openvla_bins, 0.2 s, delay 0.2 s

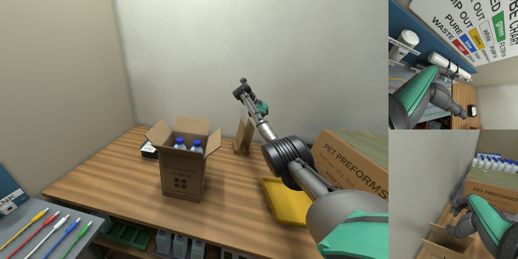R 344 -81 727, 15 51 85, 98 1 -18, 29, tips 15 24 124, 24 69 125, 6 67 125, -10 40 66, -21 39 60. L -527 166 -37, 28 -37 88, 89 -24 -38, 96, tips 15 12 123, 21 -106 124, 4 -106 125, -13 -107 122, -28 -104 102. Base. Head -25 22. Camera 496, 4 -88 -46

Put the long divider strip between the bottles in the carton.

128 128 128 128 128 128 56 128 127 129 128 128 127 128 127 128 128 128 129 129 128 129 128 128 128 128 128 128 255 128 128 128 128 128 128 128 128 128 128 128 128 128 128 128 128 128 128 128 128
